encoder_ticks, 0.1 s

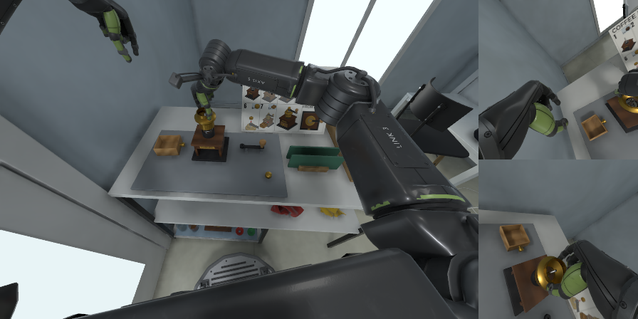R joints 95 14 -87 74 -109 65 -141, 608 24 216, 1 0 -100, 91 42 1, 35, tips 15 13 124, 15 81 126, 6 45 62, -10 42 56, -22 42 51. L joints 110 26 -78 54 -99 82 -162, 652 193 396, -1 0 -100, -98 18 1, 19, tips 15 -23 124, 15 -71 125, 6 -44 74, -10 -40 66, -21 -39 60. Torso joints 357. Base. Camera 99 -13 559, 61 -11 -78, -18 -98 0
3130,2207,1058,2887,804,2789,442,35,15,13,124,15,81,126,6,45,62,-10,42,56,-22,42,51,3298,2343,1164,2660,918,2986,207,19,15,-23,124,15,-71,125,6,-44,74,-10,-40,66,-21,-39,60,357,0,0,2048

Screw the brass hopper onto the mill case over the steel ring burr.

3121,2209,1052,2892,795,2781,448,20,16,30,122,16,64,124,6,45,62,-10,42,56,-21,41,51,3298,2344,1164,2662,918,2986,208,18,15,-24,124,15,-71,125,6,-43,74,-10,-40,66,-21,-39,60,357,0,0,2048
